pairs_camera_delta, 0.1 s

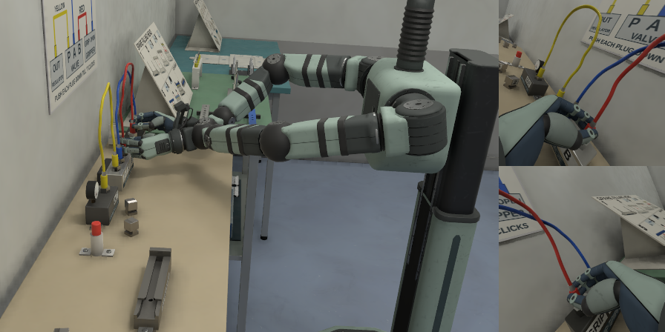R -320 -115 1626, -92 25 -30, -39 -50 78, 8, tips 16 30 104, 21 50 106, 5 50 106, -8 36 47. L -318 -58 1490, -92 -3 39, 37 -37 85, 8, tips 16 -27 105, 22 -46 106, 6 -49 106, -8 -36 47. Base. Camera 621, 7 -92 -39

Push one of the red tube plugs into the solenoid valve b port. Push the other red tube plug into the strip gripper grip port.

R: position x=-2 y=+6 z=+2 rotation rx=+0.1 ry=-0.1 rz=-1.3 grip=-8 thumb thumb_x=+0 thumb_y=+19 thumb_z=-8 index index_x=-3 index_y=-12 index_z=-5 middle middle_x=+0 middle_y=-11 middle_z=-5 ring ring_x=+0 ring_y=+0 ring_z=+0 | L: position x=-1 y=+5 z=+3 rotation rx=-0.6 ry=+0.7 rz=-0.4 grip=-8 thumb thumb_x=+0 thumb_y=-23 thumb_z=-9 index index_x=-5 index_y=+13 index_z=-6 middle middle_x=-2 middle_y=+12 middle_z=-6 ring ring_x=+0 ring_y=+0 ring_z=+0 | base forward=+0 left=+0 turn_left=+0.0
